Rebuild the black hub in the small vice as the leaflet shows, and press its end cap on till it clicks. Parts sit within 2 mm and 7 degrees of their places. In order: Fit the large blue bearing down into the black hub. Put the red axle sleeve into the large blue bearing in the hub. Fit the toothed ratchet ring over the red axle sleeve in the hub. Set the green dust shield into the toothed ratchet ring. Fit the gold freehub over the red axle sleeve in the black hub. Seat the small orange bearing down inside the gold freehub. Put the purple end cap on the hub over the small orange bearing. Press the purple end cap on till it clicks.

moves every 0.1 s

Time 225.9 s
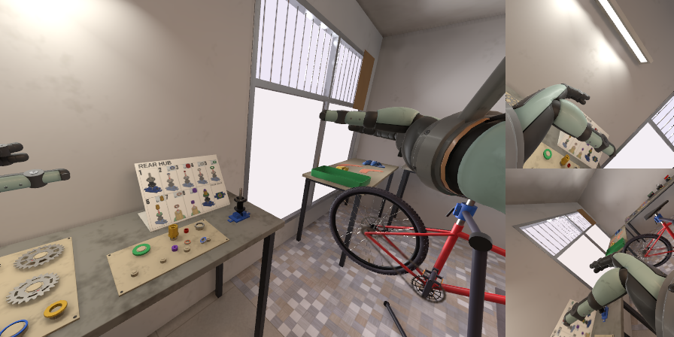C516 R529499318432492573573504568081t513490603i518589604m503590605e611519268 L436517302540485590591512461081t513510603i518411604m503411605e398588252 E473508

R500498498 L500498498
R500495497e500496495 L500495497e509503503
R501488496501500500500e501486487 L501488496501500500500e524506507
R502480496e501475480 L502479496e534502507
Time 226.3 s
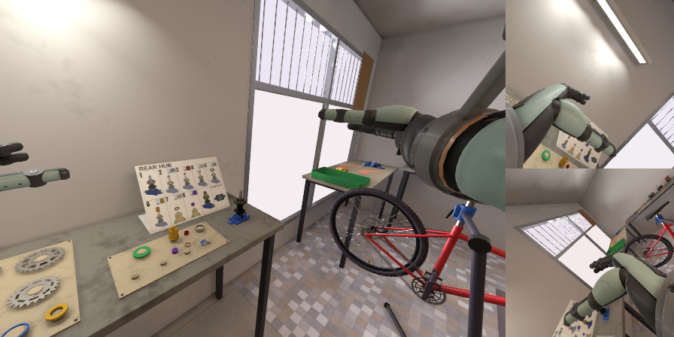C515 R529498318432491573573504568081t513490603i518589604m503590605e611519266 L435517302540485590591512461081t513510603i518411604m503411605e403592255 E473508

R502475496e500469479 L502473496e536495505
R501472496e498467480 L501471497e525486501
R500475498e498469484 L499476499e509482494
R498479500e498471488 L498480501e500482490
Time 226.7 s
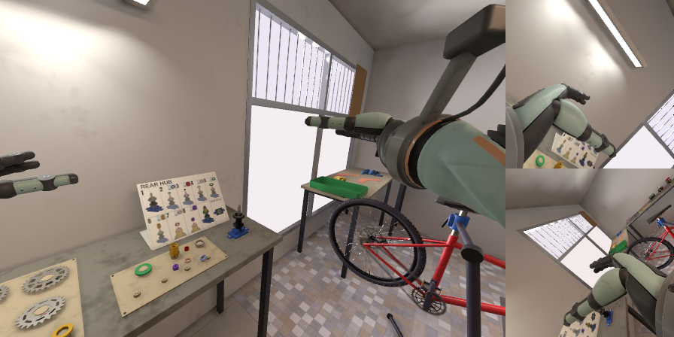C513 R526499324432491573573504568081t513490603i518589604m503590605e608517264 L432517308540485590592512462081t513510603i518411604m503411605e410597262 E473508

R497480502e498472489 L497482501e497482489
R498484502e498473490 L498485501e497484488
R499491500499500500500e498478492 L498492500e497491488
R500497499e499489496 L499497499e498497493
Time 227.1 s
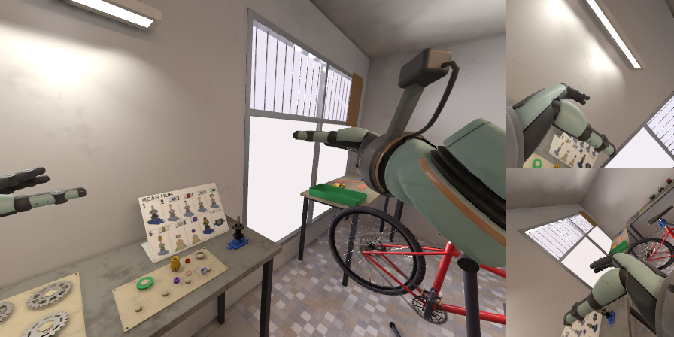C511 R523502328432492573573504569081t513490603i518589604m503590605e605514263 L430521312540485591592512462081t513510603i518411604m503411605e407599260 E473508

L500499499499500500500
L500499500
hold
hold
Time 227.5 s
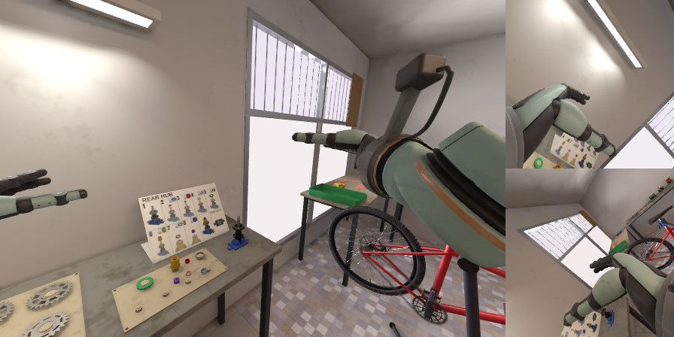C511 R523502328432492573573504569081t513490603i518589604m503590605e605514262 L430521312540486591592512462081t513510603i518411604m503411605e407599259 E473508

B501498500
B503494502
B507488504
B511482506
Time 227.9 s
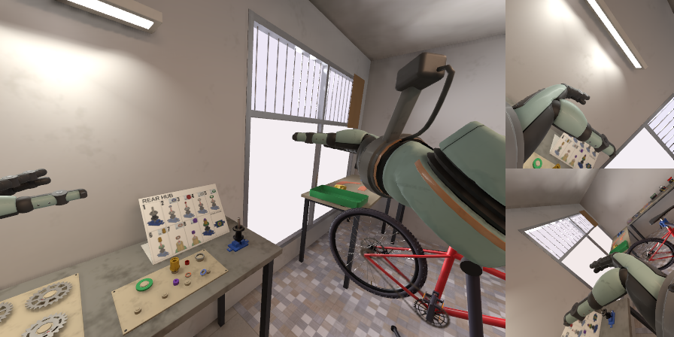C511 R523502328432491573573504569081t513490603i518589604m503590605e605514263 L430521312540485591592512462081t513510603i518411604m503411605e407599260 E473508

R503500504 B514477507
B517471509
B520465511
B523461512
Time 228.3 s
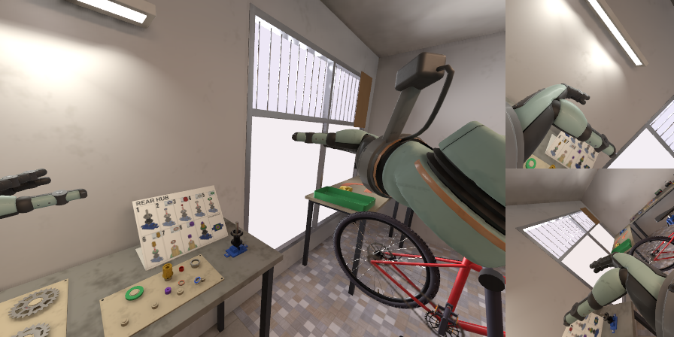C511 R523502328432492573573504569081t513490603i518589604m503590605e604514260 L430521312540485591592512462081t513510603i518411604m503411605e407599258 E473508

B526457513
B529452515
B531448516
B532446517
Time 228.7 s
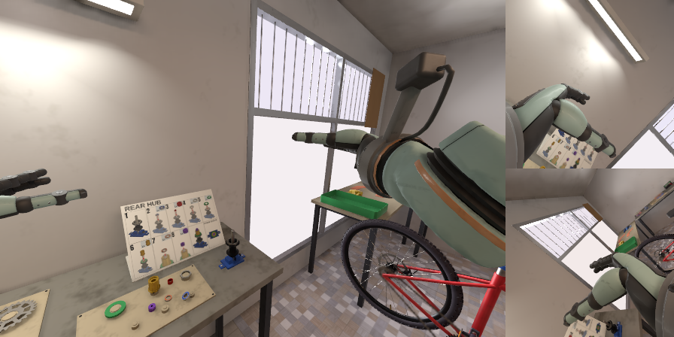C511 R523502328432492573573504569081t513490603i518589604m503590605e604514259 L430521312540485591592512462081t513510603i518411604m503411605e406599258 E473508

B534444518
B536441518
B536439518
B536439519
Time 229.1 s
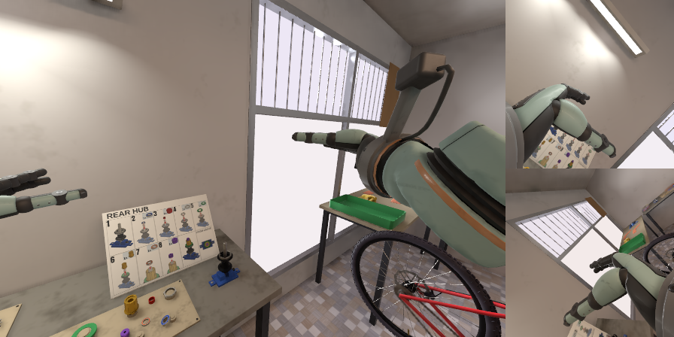C511 R523502328432492573573504569081t513490603i518589604m503590605e603513258 L430521312540486591592512462081t513510603i518411604m503411605e405599257 E473508

B537439520
B537439519
B537439519
B536441518
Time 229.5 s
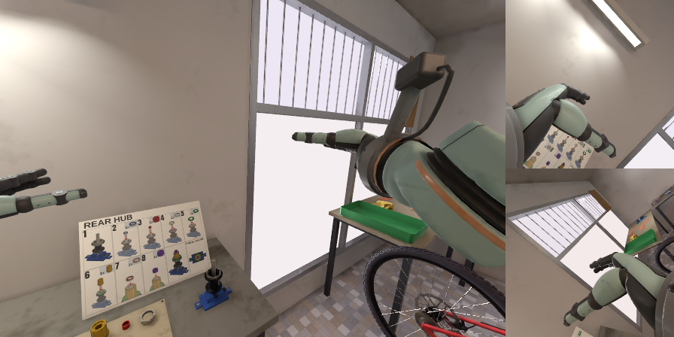C511 R523502328432492573573504569081t513490603i518589604m503590605e603514258 L430521312540486591592512462081t513510603i518411604m503411605e405599257 E473508

B534443518
B533445517
B531448516
B529452515
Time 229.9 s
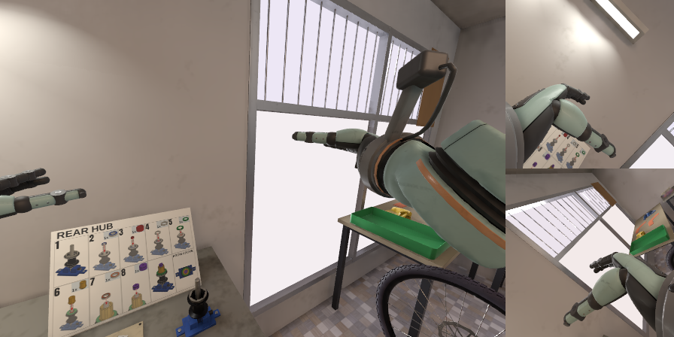C511 R523502328432492573573504569081t513490603i518589604m503590605e603513258 L430521312540486591592512462081t513510603i518411604m503411605e405599257 E473508

B526456514
B524460512
B521465511
B518470509
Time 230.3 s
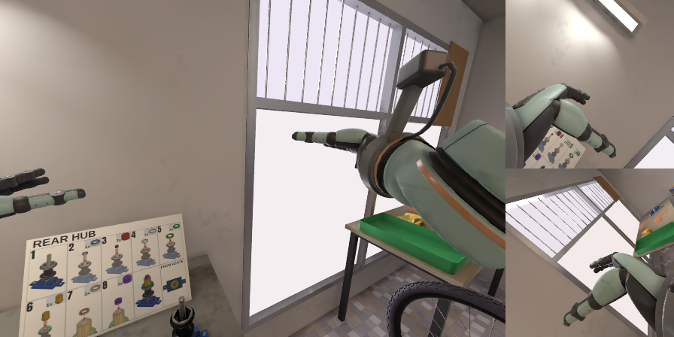C512 R523502328432492573573504569081t513490603i518589604m503590605e603513259 L430521312540486591592512462081t513510603i518411604m503411605e406599257 E473508

B514476508
B511481506
B508487504
B504493502
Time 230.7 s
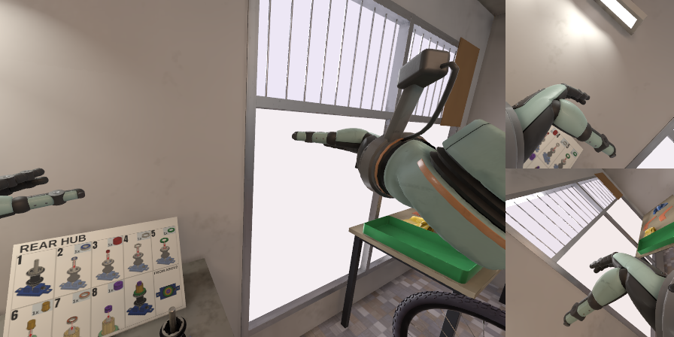C512 R523502328432492573573504569081t513490603i518589604m503590605e604513261 L430521311540486591592512462081t513510603i518411604m503411605e406599258 E473508

hold
hold
hold
hold
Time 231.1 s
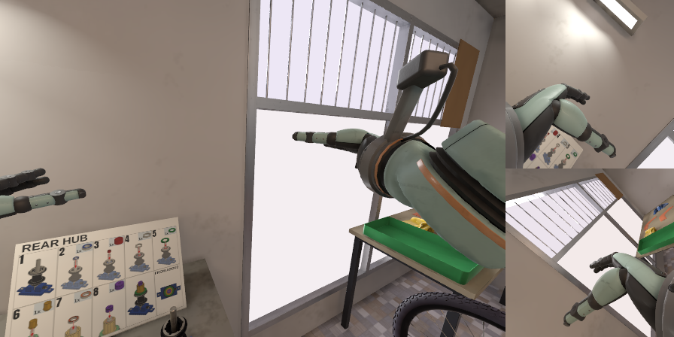C511 R523502328432492573573504569081t513490603i518589604m503590605e605514263 L430520312540485591592512462081t513510603i518411604m503411605e408599260 E473508

hold
E501501
E515511
E543531
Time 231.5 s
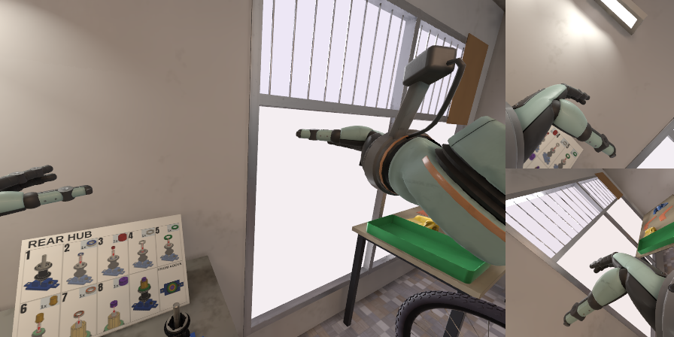C513 R527502327434492575575504566081t513490603i518589604m503590605e606513259 L433520314542486589590512459081t513510603i518411604m503411605e408598262 E475509

E577556
E606577
E621588
E620587
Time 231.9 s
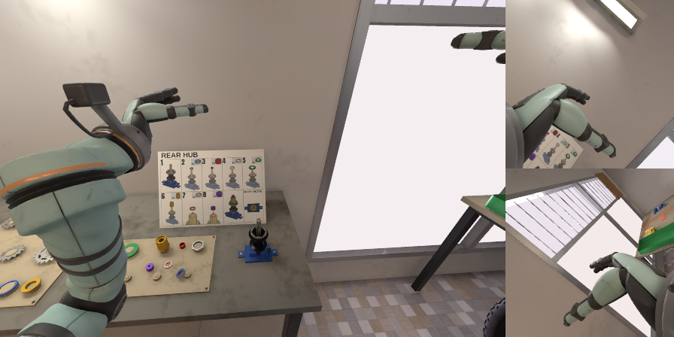C532 R567494306473492596596504527081t513490603i518589604m503590605e609505210 L477512335577486562564512424081t513510603i518411604m503411605e433591299 E500528

E603574
E570551
hold
hold
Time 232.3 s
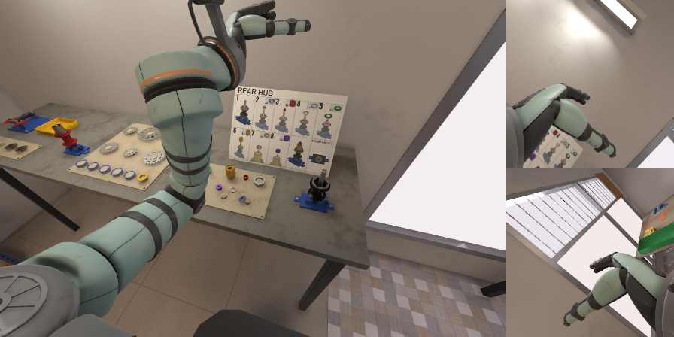C544 R588489284503492600600504497081t513490603i518589604m503590605e599501180 L510508339592486536538512408081t513510603i518411604m503411605e457586318 E518540

hold
hold
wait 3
L499502501500500502500
L502515508500501509500
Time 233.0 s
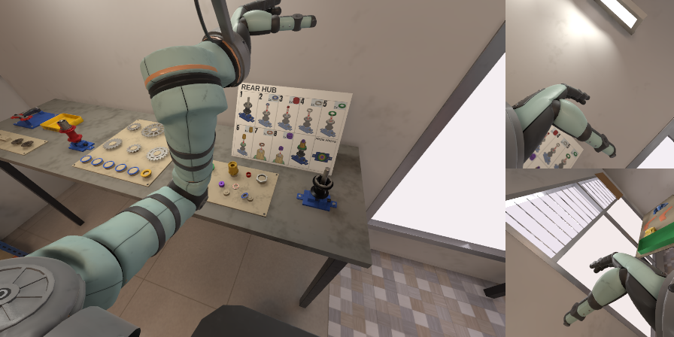C544 R588489283504492600600504496081t513490603i518589604m503590605e598501179 L511508339593487535537512408081t513510603i518411604m503411605e457586318 E518541

L505537518501503520500
L503565528500506532500
L494591534498510541500
L481611531495515544500
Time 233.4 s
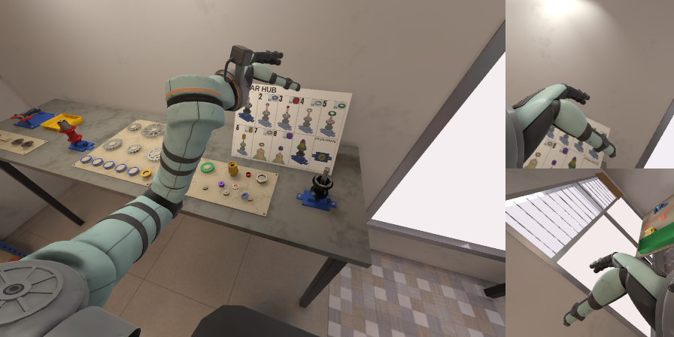C544 R588489283504492600600504496081t513490603i518589604m503590605e598501179 L512537350592528527520525405081t513510603i518411604m503411605e437593315 E518541

L465621521492519542500e416511469
L451618509490521536500e416500464
L442605498489519529500e425489462
L442584492489515521500e440482466
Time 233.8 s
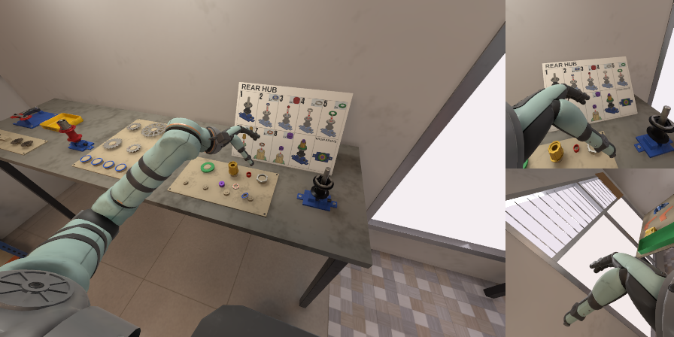C544 R588489283504492600600504496081t513490603i518589604m503590605e599501179 L493589354567574496481512403081t513510603i518411604m503410605e403595299 E518541

L451559490491511514500e456481474
L467537491495507509500e473485483
L484516495498503505500
L495503498499501502500
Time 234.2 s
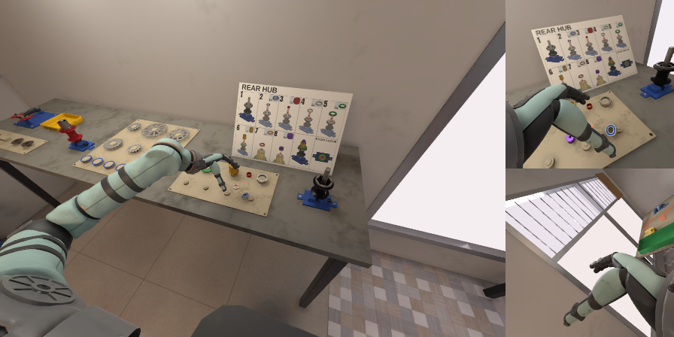C544 R588489284504492600600504496081t513490603i518589604m503590605e599501179 L477608351555582483469501405081t513510603i518411604m503410605e390589291 E518541

hold
hold
hold
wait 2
L500497498
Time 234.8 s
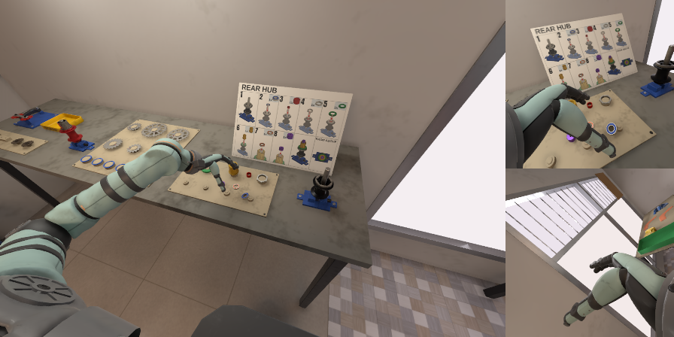C544 R588489284504492600600504496081t513490603i518589604m503590605e599501179 L477608351555582482469500405081t513510603i518411604m503410605e390589291 E518541

L500496498
hold
hold
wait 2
Li499500500m500511500
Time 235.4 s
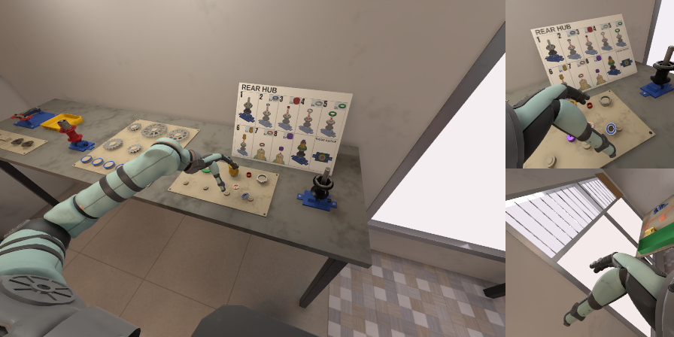C544 R588489284504492600600504496081t513490603i518589604m503590605e599501179 L477608350555582482469500405081t513510603i518411604m503411605e389589291 E518541

Li497500500m500533492
Li496500500m501548473
Li496500500m502539461
Lm502520466
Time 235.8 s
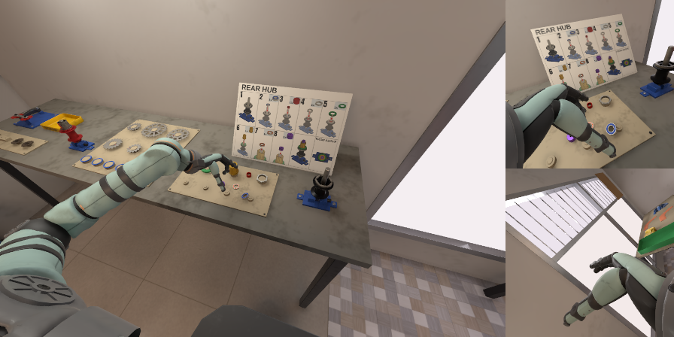C544 R588489284504492600600504496081t513490603i518589604m503590605e599501179 L477608350555582482469500405062t513510603i514411604m505461574e389589291 E518541

hold
hold
hold
L502503500t500496501i500505501
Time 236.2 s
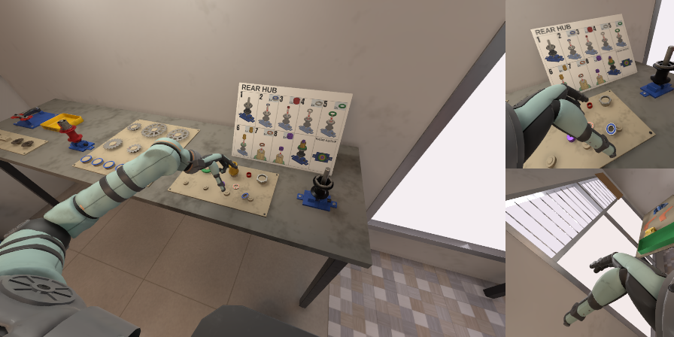C544 R588489284504492600600504496081t513490603i518589604m503590605e599501179 L477608351555582482469500405060t513510603i513413604m505463563e389589291 E518541

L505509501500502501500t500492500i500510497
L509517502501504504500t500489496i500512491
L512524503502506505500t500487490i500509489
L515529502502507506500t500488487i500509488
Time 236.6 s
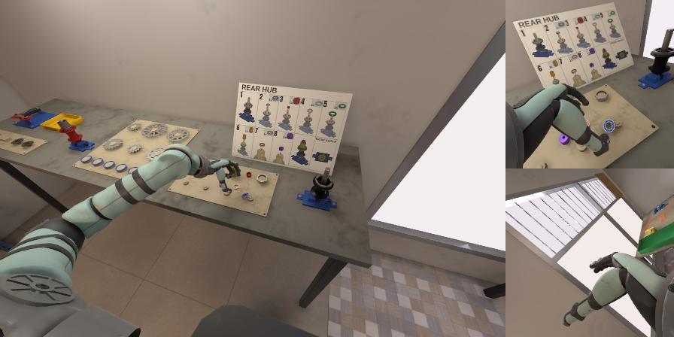C544 R588489284504492600600504496081t513490603i518589604m503590605e599501179 L481617352549585480462499407038t513496598i513428596m505463563e393592293 E518541

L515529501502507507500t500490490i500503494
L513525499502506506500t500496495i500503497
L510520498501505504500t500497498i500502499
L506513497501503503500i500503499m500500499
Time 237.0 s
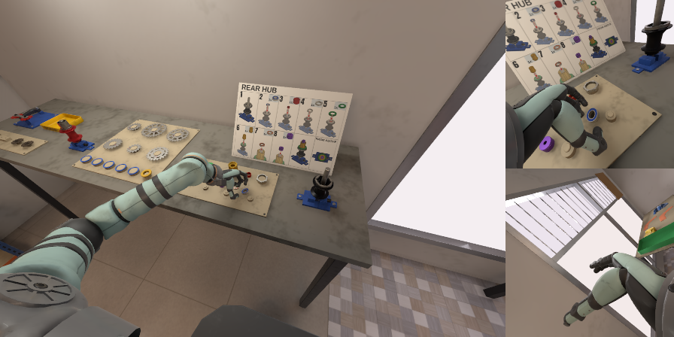C544 R588489283504492600600504496081t513490603i518589604m503590605e599501179 L486628352540589477455498411028t513489591i513432592m505463563e400597295 E518541

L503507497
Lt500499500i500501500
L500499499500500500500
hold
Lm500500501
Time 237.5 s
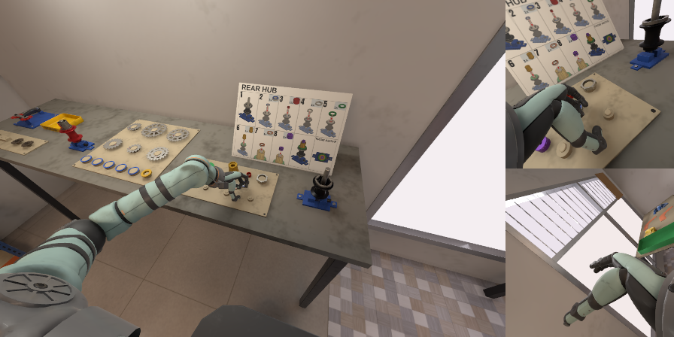C544 R588489284504492600600504496081t513490603i518589604m503590605e599501179 L487630351539589478454498411027t513488591i513434591m505463562e401598295 E518541

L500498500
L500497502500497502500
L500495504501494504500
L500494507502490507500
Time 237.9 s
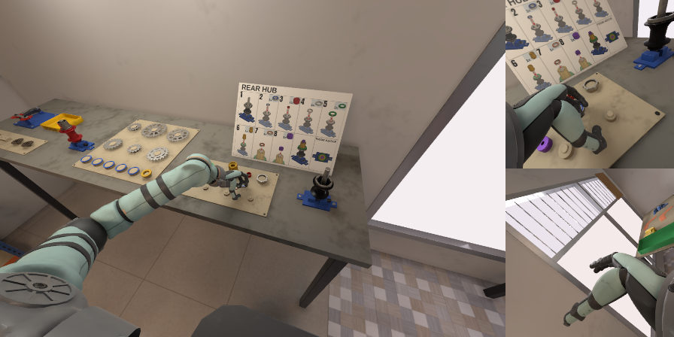C544 R588489283504492600600504496081t513490603i518589604m503590605e599501179 L487629353537591480458497409026t513487591i513434591m505463563e402597296 E518541

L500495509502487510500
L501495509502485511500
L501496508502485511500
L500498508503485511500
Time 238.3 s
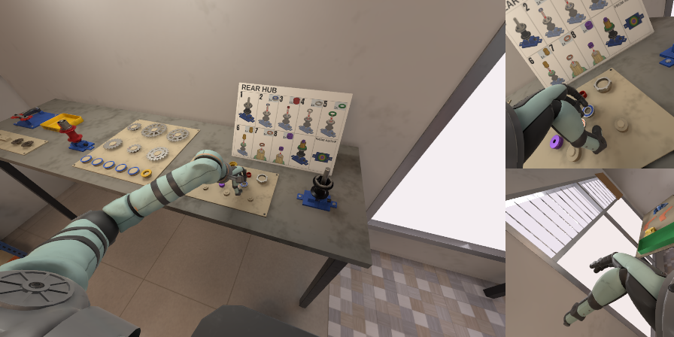C544 R588489284504492600600504496081t513490603i518589604m503590605e599501179 L487628357526596489479494402026t513487591i513434591m505463563e407597301 E518541

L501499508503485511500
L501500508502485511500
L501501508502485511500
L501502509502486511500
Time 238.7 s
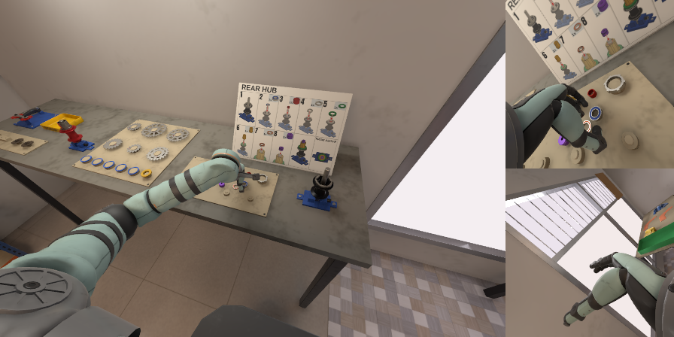C544 R588489283504492600600504496081t513490603i518589604m503590605e599501179 L486629362511599497503496400026t513487591i513434591m505463563e416598306 E518541

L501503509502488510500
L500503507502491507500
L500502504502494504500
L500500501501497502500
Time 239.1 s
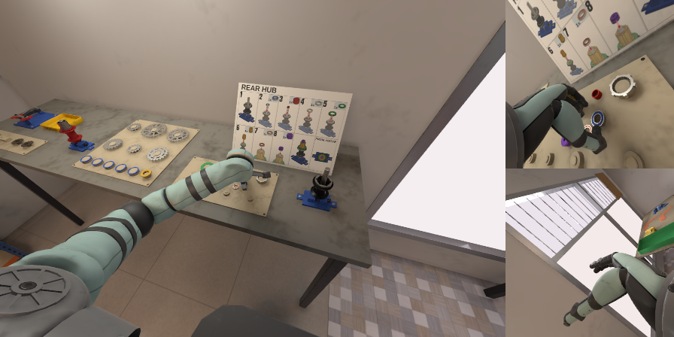C544 R588489283504492600600504496081t513490603i518589604m503590605e598501179 L486631365501600500517500402026t513487591i513434591m505463563e424599308 E518541

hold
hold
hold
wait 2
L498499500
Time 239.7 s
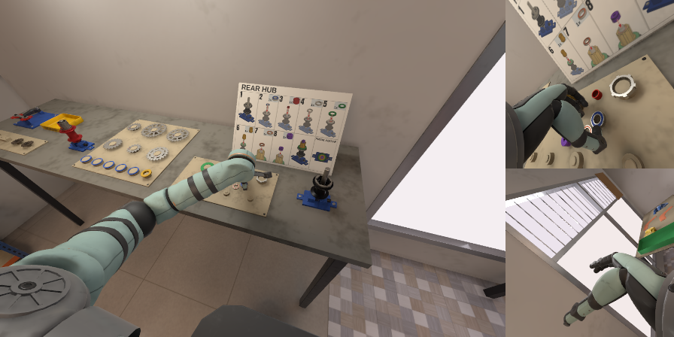C544 R588489283504492600600504496081t513490603i518589604m503590605e599501179 L486631365500600500518500402026t513487591i513434591m505463563e425599308 E518541

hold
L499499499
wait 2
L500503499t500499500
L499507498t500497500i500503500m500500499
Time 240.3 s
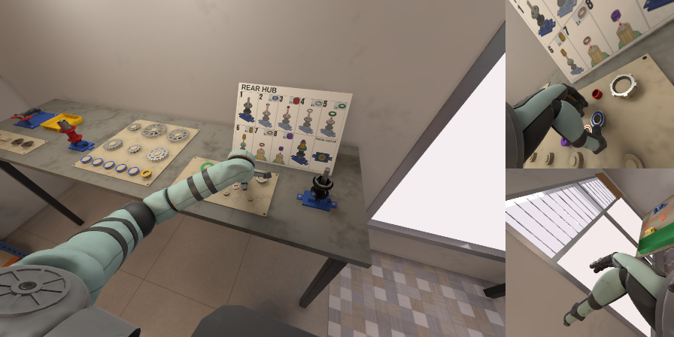C544 R588489283504492600600504496081t513490603i518589604m503590605e599501179 L486632365500600500518500402026t513487591i513434591m505463563e425599308 E518541

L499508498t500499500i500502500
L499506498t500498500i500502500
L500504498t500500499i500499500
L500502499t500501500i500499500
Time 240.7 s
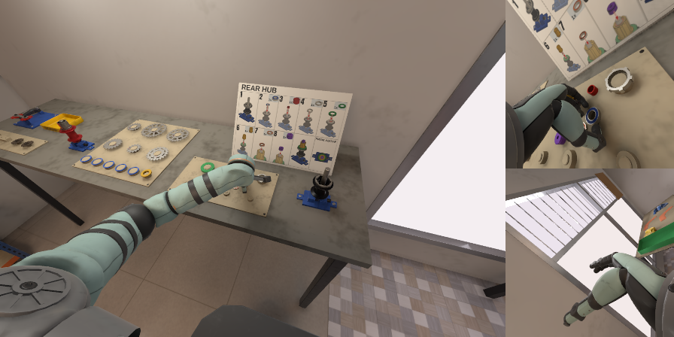C544 R588489283504492600600504496081t513490603i518589604m503590605e599501179 L486635365500600500518500402023t513485591i513436591m505463562e424600307 E518541

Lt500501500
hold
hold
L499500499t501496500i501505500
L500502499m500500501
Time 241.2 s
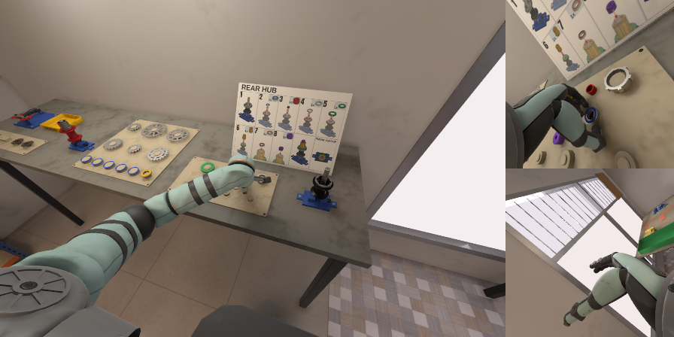C544 R588489283504492600600504496081t513490603i518589604m503590605e599501179 L486636365500600500518500402022t514485591i514437591m505463562e424601307 E518541

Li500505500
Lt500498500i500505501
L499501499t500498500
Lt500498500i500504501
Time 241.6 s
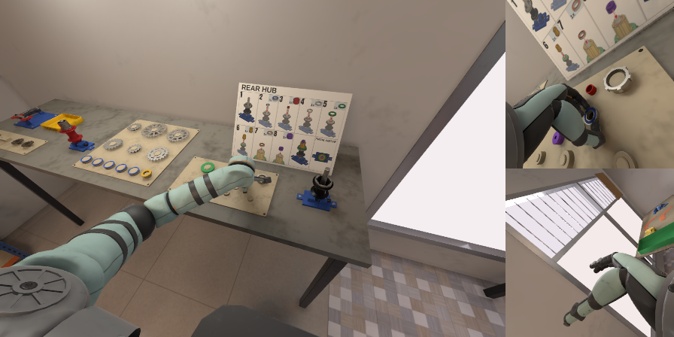C544 R588489284504492600600504496081t513490603i518589604m503590605e599501179 L486636365500600501518500402016t514482590i514442591m505463563e424601307 E518541

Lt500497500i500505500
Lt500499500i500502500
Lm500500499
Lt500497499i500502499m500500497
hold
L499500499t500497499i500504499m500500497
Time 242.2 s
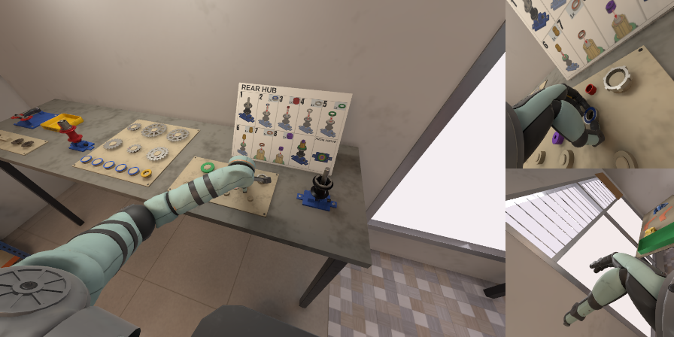C544 R588489283504492600600504496081t513490603i518589604m503590605e599501179 L486636365500600500518500402014t514479590i514443591m505463560e424601307 E518541

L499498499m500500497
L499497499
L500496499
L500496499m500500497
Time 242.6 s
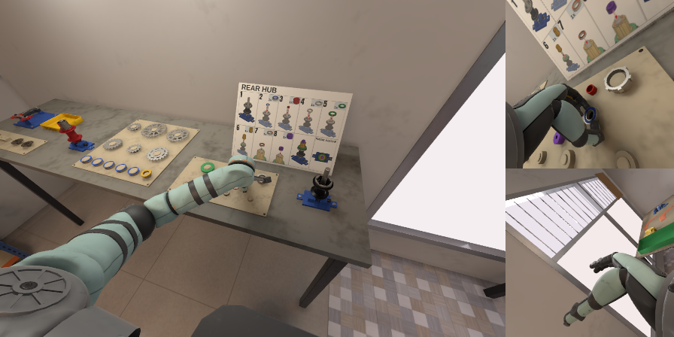C544 R588489283504492600600504496081t513490603i518589604m503590605e599501179 L486635365500600500518500402014t514479590i514443591m506463558e424601307 E518541

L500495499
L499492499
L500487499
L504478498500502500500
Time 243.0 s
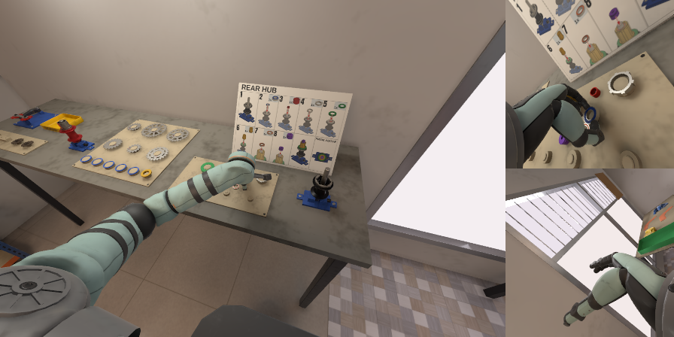C544 R588489283504492600600504496081t513490603i518589604m503590605e599501179 L487631365500600500518500402013t514479590i514443591m506463555e425600307 E518541

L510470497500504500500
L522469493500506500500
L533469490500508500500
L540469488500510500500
